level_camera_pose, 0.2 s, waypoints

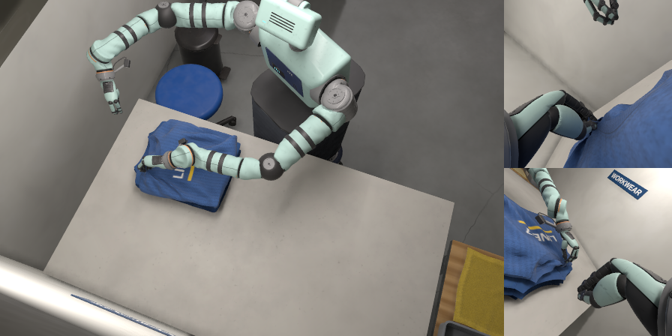R -498 1354 798, 4 97 -25, 16 -26 -95, 0, tips 12 35 104, 18 42 105, 3 41 105. L -406 1458 617, -47 88 -3, 88 47 7, 0, tips 13 -38 103, 17 -45 105, 3 -46 104. Base. Camera 1546, -1 92 39, 100 2 0
R376838450504597475516474405000t500500500i500500500m500500500 L398865404453588497588547507000t500500500i500500500m500500500 B500500500

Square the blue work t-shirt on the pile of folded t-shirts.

Rt500504499i499497500m500499500 L398864404t503483491i499515492m501505497
